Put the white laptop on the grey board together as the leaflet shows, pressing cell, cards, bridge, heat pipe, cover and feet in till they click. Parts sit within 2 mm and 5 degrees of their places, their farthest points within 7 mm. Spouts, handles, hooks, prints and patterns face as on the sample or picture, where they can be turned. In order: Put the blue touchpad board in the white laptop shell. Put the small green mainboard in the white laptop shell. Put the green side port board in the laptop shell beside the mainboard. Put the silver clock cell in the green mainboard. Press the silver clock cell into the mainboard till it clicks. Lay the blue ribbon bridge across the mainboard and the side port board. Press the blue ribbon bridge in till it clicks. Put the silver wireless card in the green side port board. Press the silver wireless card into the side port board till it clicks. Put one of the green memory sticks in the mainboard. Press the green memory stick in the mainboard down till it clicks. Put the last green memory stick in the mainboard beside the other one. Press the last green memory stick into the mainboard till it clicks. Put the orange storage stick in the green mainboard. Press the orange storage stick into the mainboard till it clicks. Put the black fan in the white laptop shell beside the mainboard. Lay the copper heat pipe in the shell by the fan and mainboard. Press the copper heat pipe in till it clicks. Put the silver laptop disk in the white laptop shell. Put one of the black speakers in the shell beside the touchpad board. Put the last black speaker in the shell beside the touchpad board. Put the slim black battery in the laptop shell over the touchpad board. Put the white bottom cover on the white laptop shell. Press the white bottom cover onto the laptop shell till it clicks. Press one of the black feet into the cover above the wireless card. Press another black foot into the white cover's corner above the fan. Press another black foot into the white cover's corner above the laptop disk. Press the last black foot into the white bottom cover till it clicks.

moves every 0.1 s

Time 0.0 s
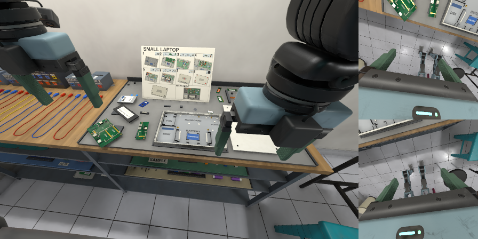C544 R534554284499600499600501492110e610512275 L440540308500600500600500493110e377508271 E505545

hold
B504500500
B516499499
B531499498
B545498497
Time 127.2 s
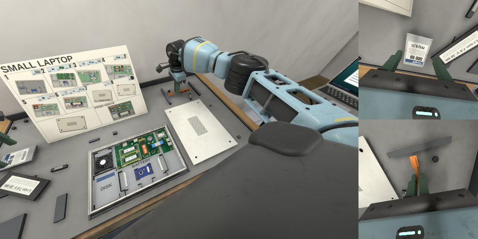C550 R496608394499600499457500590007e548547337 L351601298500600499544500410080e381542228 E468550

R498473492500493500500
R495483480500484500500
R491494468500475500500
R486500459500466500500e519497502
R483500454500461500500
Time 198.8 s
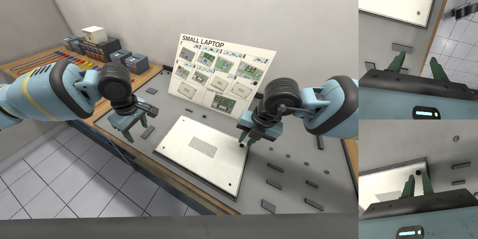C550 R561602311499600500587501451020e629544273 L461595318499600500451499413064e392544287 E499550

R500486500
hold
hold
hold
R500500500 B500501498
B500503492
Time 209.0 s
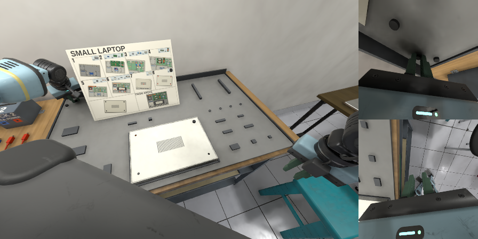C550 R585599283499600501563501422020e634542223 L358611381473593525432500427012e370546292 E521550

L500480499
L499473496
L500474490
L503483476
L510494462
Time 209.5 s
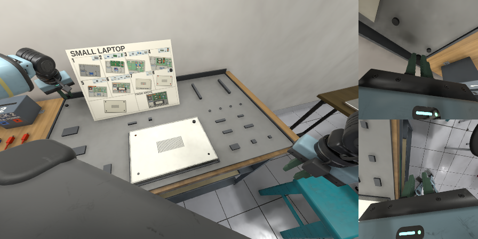C550 R585599283499600500563501422020e634542223 L359600374472593526432500427012e365542286 E521550

L523499454
L536499452
L546500456
Re500500499 L551501461e494500486
L555500466500500499500
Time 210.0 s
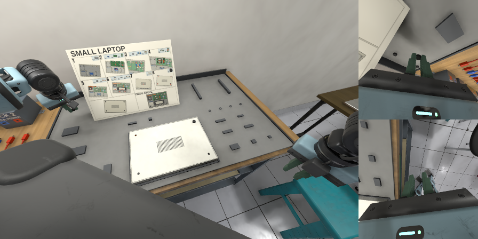C550 R585600283499600501563501422020e634542223 L381599351472592526432500427012e358539271 E521550

L558499469
L559501472
L561501475
L562500477
L562500478
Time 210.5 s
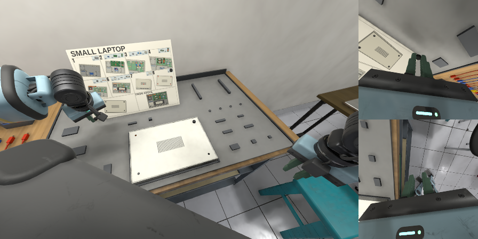C550 R585600283499600500563501422020e634542223 L413599337472592527432501427012e362541280 E521550

L562500479
L562500481e535508548
L561500482e542505549
L560500484e548506547
L554503486e548508540
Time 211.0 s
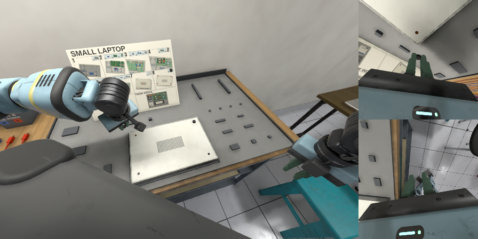C550 R585600283499600501563501422020e634542223 L446599328472592527432500427012e383545306 E521550

L545505489
L529507493
L515509496
L505508498
L501504500
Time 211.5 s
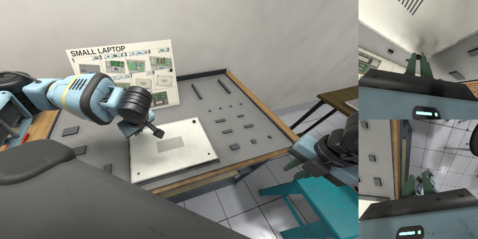C550 R585599283499600501563501422020e634542223 L458603325472592527432500427012e396549315 E521550

hold
hold
L500500500
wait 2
L498500499
L495500499
L492500498
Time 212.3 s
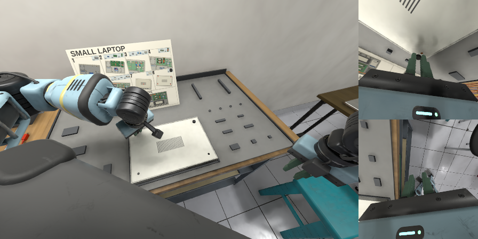C550 R585599283499600501563501422020e634542223 L456603325472592527432500427012e395549314 E521550

L491501497
L494503498
L497506499
L500508500
L500509500
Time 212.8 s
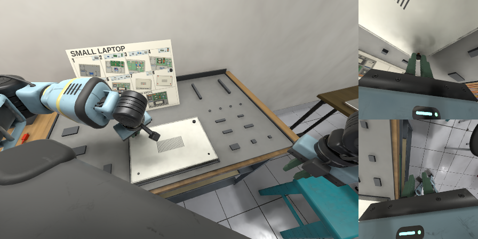C550 R585599283499600501562501422020e634542223 L454606324472592527432500427012e393550313 E521550

L500507500
L500505500
L500503500
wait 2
L500503500
L500505500
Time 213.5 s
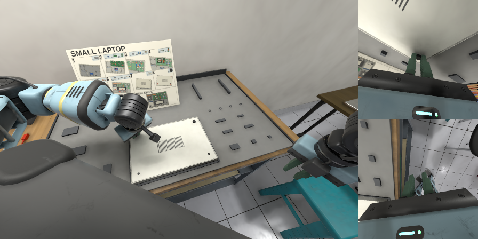C550 R585599283499600501563501422020e634542223 L454607325472592527432501427012e393551313 E521550

L500508500
L500512499
L500515499498500499500
L500517499
L500518499
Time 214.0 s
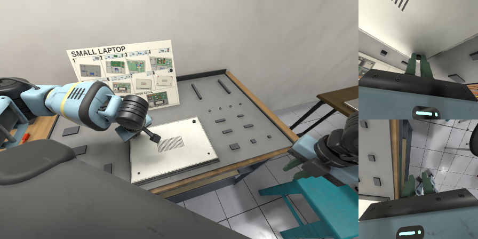C550 R585600284499600501563501422020e634543224 L454608325471591529432501427012e393552314 E521550

hold
hold
L500513499
L500509499
L500505499
L500502499498500499510
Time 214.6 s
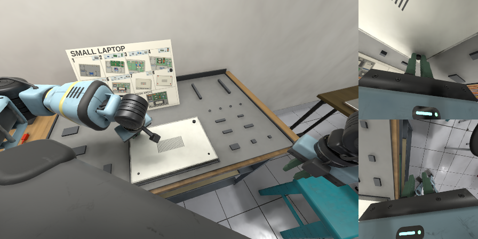C550 R585599283499600501563501422020e634542223 L454607325472592527432501427012e393551313 E521550

L501501499499500499507
L500498499
L500486500
L497474501e497486499
L489475503500499500500e490483495
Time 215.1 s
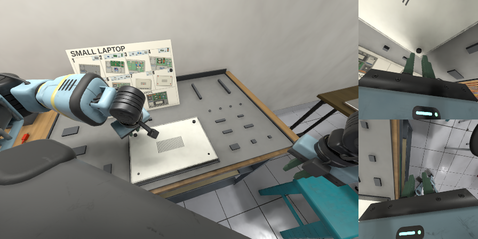C550 R585599283499600501562501422020e634542223 L453600325473592527432501427019e392549312 E521550

L478483505499498500504
L461492509499496500500
L447497514500494499500
L438501516500492499500
L435501517499492499500
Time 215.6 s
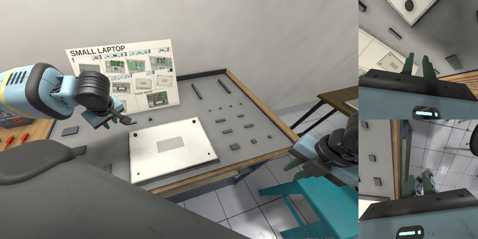C550 R585599283499600501563501422020e635542223 L427597331471593522440501420023e373543296 E521550

L435500518499492500500
L435500519500491500500
L435501520500491500500
L435501521500491500500
L436501522500490500500
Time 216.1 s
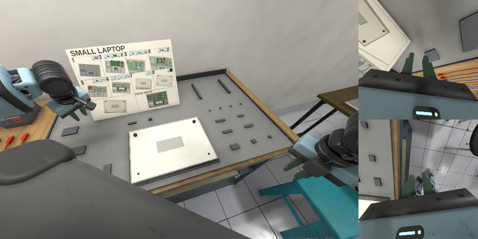C550 R585599283499600501563501422020e634542223 L392597341469594516454500411023e360539275 E521550

L437500524500488500500
L438500526499487500500
L439501529499486501500
L443502533500484501500
L449502536500482502500
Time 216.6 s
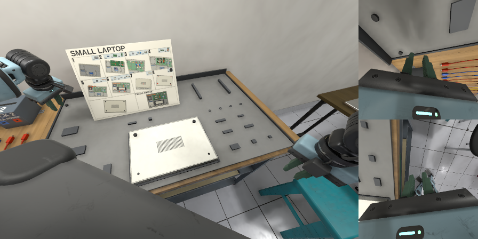C550 R585599283499600501563501422020e634542223 L358598356467594506480499402023e360540276 E521550

L462504538500481502500e520507539
L478507536501482503500e525506543
L491509526501487503500e521504531
L499510514501493502500
L502506506501497501500
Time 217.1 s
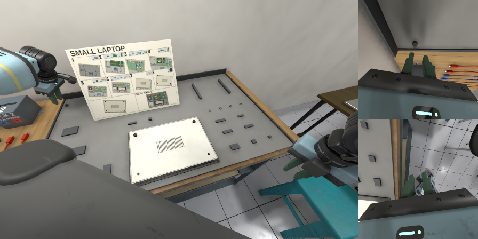C550 R585599283499600501563501422020e634542223 L349602368464593498504499400023e370543293 E521550

L502503502
hold
hold
hold
hold
L502500503
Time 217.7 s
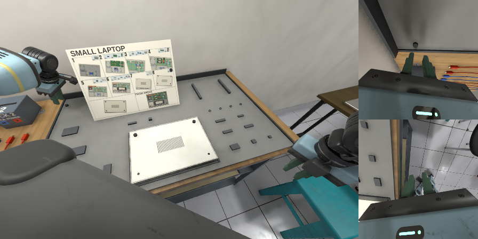C550 R585599283499600501563501422020e634542223 L350602369463593498504499400023e371543293 E521550

L503501505
L503502507
L503503508
L503508506
L501514502
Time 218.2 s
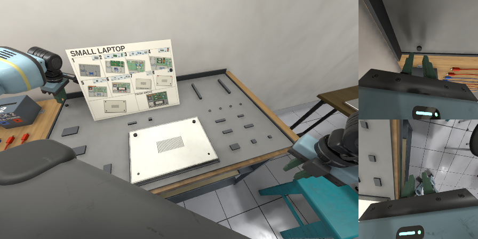C550 R585599283499600501563501422020e634542223 L351604372463593498504500400023e373544297 E521550

L500517500
L500517500
L500513499
L500507500500501500500
L500503500
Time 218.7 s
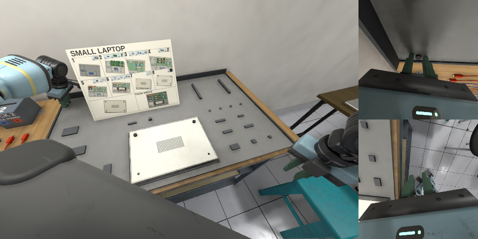C550 R585599283499600501563501422020e634542223 L351611372463593498504499400023e374546297 E521550

hold
hold
hold
L500500500500500500477
hold
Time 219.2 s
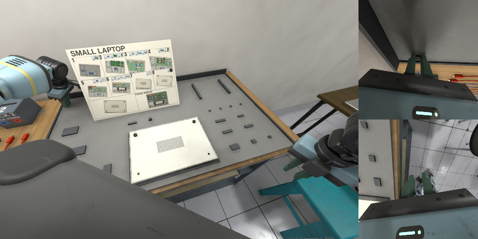C550 R585599283499600501563501422020e634542223 L351612372463593498503499400013e374546297 E521550

hold
hold
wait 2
L500489500
L500477499
L501473494
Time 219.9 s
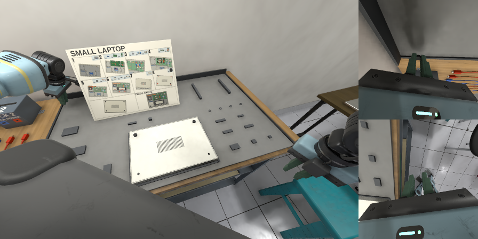C550 R585599283499600501563501422020e634542223 L351605371463593498503499400012e373545297 E521550

L503476486
L512485472
L524495460500498500500
L537499455500489499500
L546500456500479497500
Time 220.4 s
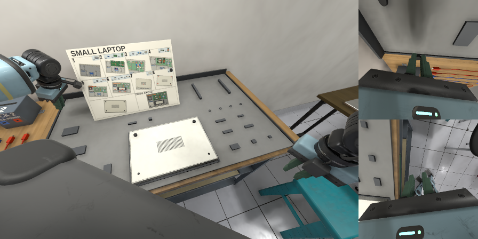C550 R585599283499600501563501422020e634542223 L364600354464593496514501401012e364542284 E521550

L550500458500473497500
L553501459499471497500
L556500461499472498500
L557500462498475499500
L558500463498477500500
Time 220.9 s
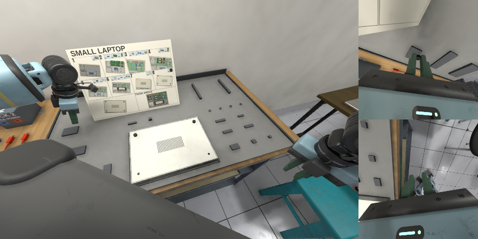C550 R585599283499600501563501422020e634542223 L390599335471594481555500416012e363541282 E521550

L559500463498479501500
L560500464498485501500e511503519
L560500464499491500500e515503522
L560500465e519504526
L561500466
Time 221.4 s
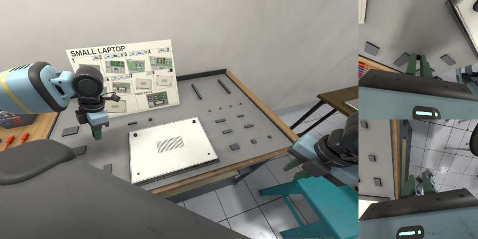C550 R585599283499600500563501422020e634542223 L422599316474593474572501431012e370543292 E521550

L561500467
L562500466
L562500466e546509540
L561500467e553508539
L556502470499499499500e554509533
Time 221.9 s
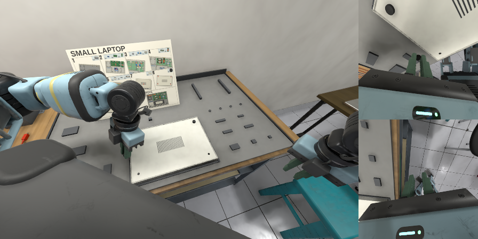C550 R585599283499600501563501422020e634542223 L457599297474593474572501431012e392548312 E521550

L547504475
L532507483
L518510490
L508508496
L503504499
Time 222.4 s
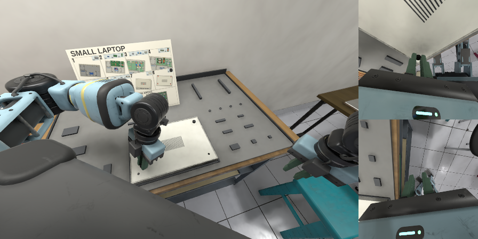C550 R585599283499600501563501422020e634542223 L469603291475593474573500431012e408553320 E521550

hold
L500501500
hold
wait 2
L498500498
L495500495
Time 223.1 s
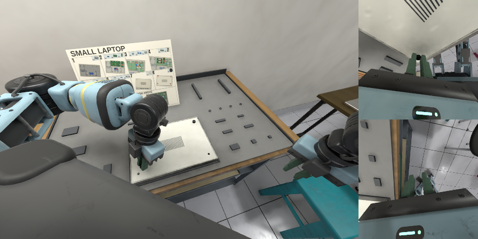C550 R585599283499600501563501422020e634542223 L469603290475593474573500431012e407553319 E521550

L492500491
L490500488
L493502491
L497504496
L499507500
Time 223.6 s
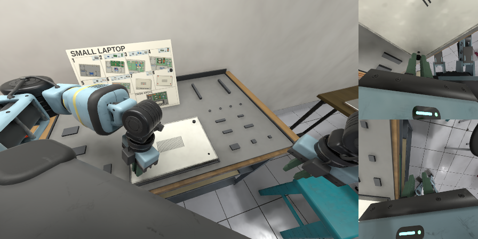C550 R585599283499600501563501422020e634542223 L466604287475593474573500431012e405554318 E521550

L500508500
L500508500
L500507500
L500504500
L500502500
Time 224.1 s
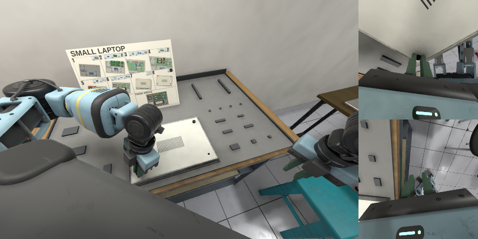C550 R585599283499600501563501422020e634542223 L465608287475593474573500431012e404556318 E521550

hold
hold
hold
L500503500
L500506500
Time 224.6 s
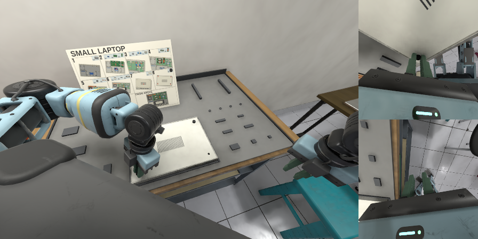C550 R585599283499600501563501422020e634542223 L466608287475593474573500431012e404556318 E521550

L499510500
L499513500
L499515500
L499516500500500499500
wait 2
L499512500
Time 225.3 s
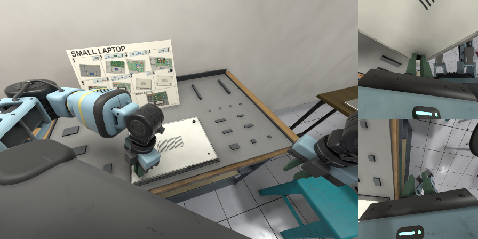C550 R585600284499600501563501422020e634543223 L466608287474593473573500431012e405556318 E521550

L499508500
L499504500
L499501500500500500510
L500500500500500500508
hold
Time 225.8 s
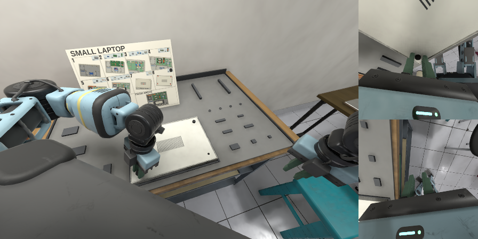C550 R585599283499600501563501422020e634542223 L465608287474593473573500431020e404556318 E521550

L500497500
L500494500
L500492500
L500492500500500500480
L498495498
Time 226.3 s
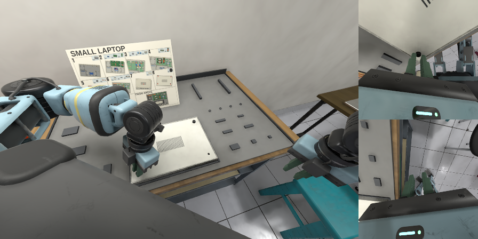C550 R585599283499600501563501422020e634542223 L466605287475593473573500431005e404554318 E521550

L497499497
L497501497
L498501498
L499504499e499498500
L500508499
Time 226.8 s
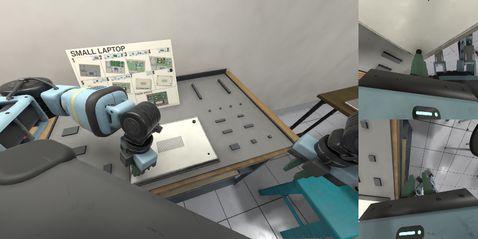C550 R585599283499600501563501422020e634542223 L464605285475593473573500431000e403554318 E521550

L500511500
L500512499
L500514499
L500515500
L500516499
hold
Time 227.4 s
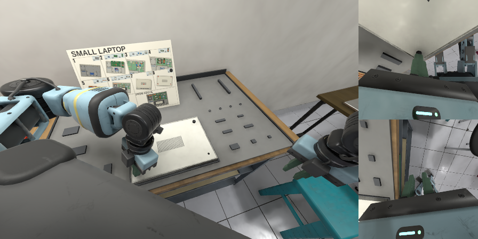C550 R585600284499600501563501422020e634543224 L464606286474593473572500431000e404555318 E521550

L500501501500500500510
L500501501500500500505
L500502500
hold
hold
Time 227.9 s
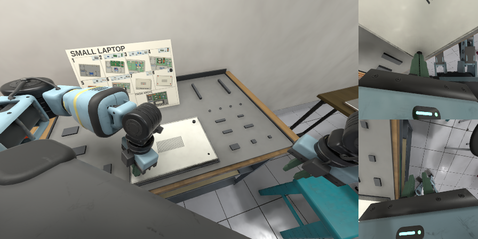C550 R585599283499600501563501422020e634542223 L464606286474593474572501431000e404554318 E521550

hold
R500501500 L500499499
L500495499
L500489500
L498485501
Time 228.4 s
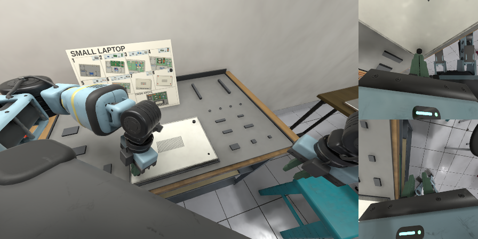C550 R585600283499600501563501422020e634542223 L464603286474593473572500431000e404553318 E521550

L492489505
R500500500 L483494510500500500523
L469497519
L456499527
L447500533
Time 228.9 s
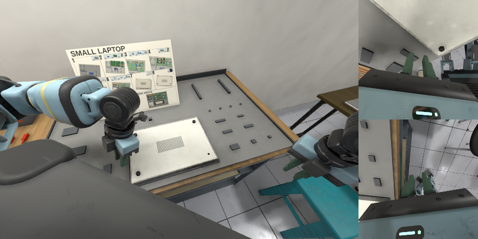C550 R585600283499600501563501422020e634542223 L449600295474593473572500431023e389549310 E521550

L444500536
L444500538
L446499539501501500500
L448499540504502495500
L451500540508504490500
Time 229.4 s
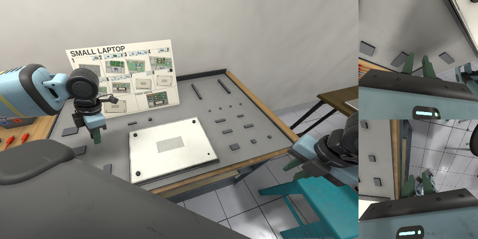C550 R585600283499600501563501422020e634542223 L419600315480595476571498430023e367543289 E521550

L454500539511506486500
L459499538512507484500
L462499539514507483500
L464499539515507482500e488495470
L467500539515507483500e492500478
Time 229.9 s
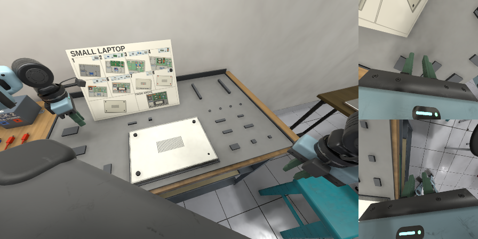C550 R585600283499600501563501422020e634542223 L397599336509600500561495421023e357538269 E521550

L470500540515507483500
L472500542515507484500
L473500545514506486500
L476500551509503492500
L479500556
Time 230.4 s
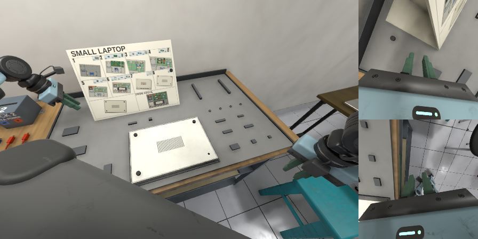C550 R586600283499600501562501422020e635543223 L382599360532593520553500415023e358539271 E521550

L486502555
L492504549
L497507535
L501510520
L502509509
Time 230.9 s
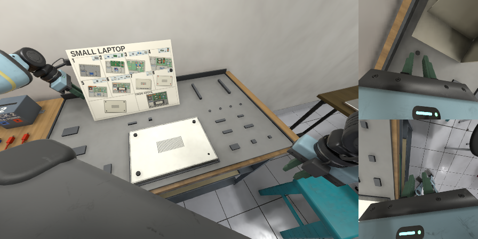C550 R585600283499600501563501422020e634542223 L378602379532593520553500415023e369543292 E521550

hold
L501502500
hold
hold
hold
L502500501
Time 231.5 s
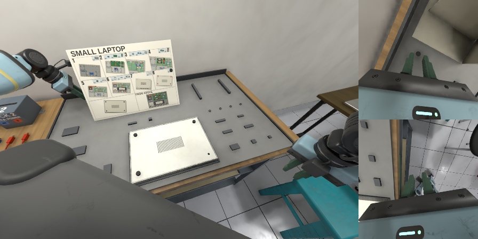C550 R585600283499600501563501422020e634542223 L378603379532593520553500415023e370544292 E521550

L503500501
L504502501
L504504501
L503510500
L501515500
